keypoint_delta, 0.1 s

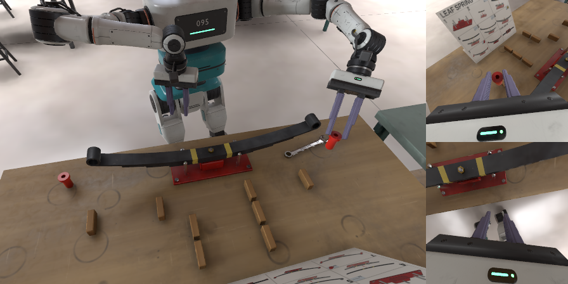R -100 601 667, -1 100 0, -100 -1 10, 38. L 368 518 497, -27 71 -65, -92 0 39, 32. Base. Camera 743, 2 75 66, 100 -3 0

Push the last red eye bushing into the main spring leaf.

R501500500499500500499500499 L501500500529501487470501512 B450502480
